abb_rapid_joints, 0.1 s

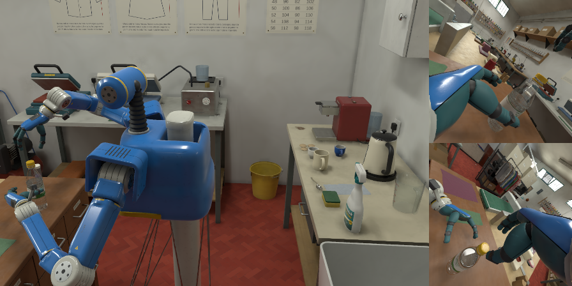R joints 80 55 -43 122 -106 76 -140, 501 -4 287, 18 10 -98, 71 68 20, 58, tips 15 10 124, 21 83 125, 4 84 125. L joints 10 51 -22 125 65 -23 72, 506 73 128, 6 -98 -17, -100 -6 0, 91, tips 15 7 124, 21 -98 126, 4 -100 125. Torso joints 614. Base. Camera -349 1307 896, 8 -91 -40, -100 -9 0
T_ROB_R: MoveAbsJ [80.0,55.1,-43.1,121.9,-106.5,75.9,-139.6], vmax, fine, tool0;
T_ROB_R: g_MoveTo 58.1;
T_ROB_R: Set_thumb [15.2,10.2,124.3];
T_ROB_R: Set_index [21.1,82.9,125.5];
T_ROB_R: Set_middle [4.1,83.8,124.9];
T_ROB_L: MoveAbsJ [9.9,50.9,-22.0,125.5,65.2,-22.8,71.9], vmax, fine, tool0;
T_ROB_L: g_MoveTo 90.8;
T_ROB_L: Set_thumb [15.3,6.9,124.3];
T_ROB_L: Set_index [21.1,-97.6,125.6];
T_ROB_L: Set_middle [4.1,-100.2,125.2];
Set_torso [613.7];
Set_base [0.0,0.0,0.0];

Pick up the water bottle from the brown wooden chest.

T_ROB_R: MoveAbsJ [79.7,53.1,-44.5,116.5,-101.2,75.8,-147.8], vmax, fine, tool0;
T_ROB_R: g_MoveTo 58.4;
T_ROB_R: Set_thumb [15.4,9.9,124.3];
T_ROB_R: Set_index [21.1,83.1,125.5];
T_ROB_R: Set_middle [4.1,83.9,124.9];
T_ROB_L: MoveAbsJ [11.5,41.6,-24.1,124.4,54.4,-27.8,75.8], vmax, fine, tool0;
T_ROB_L: g_MoveTo 78.2;
T_ROB_L: Set_thumb [15.4,-7.1,126.2];
T_ROB_L: Set_index [21.1,-90.6,126.6];
T_ROB_L: Set_middle [4.1,-96.2,125.2];
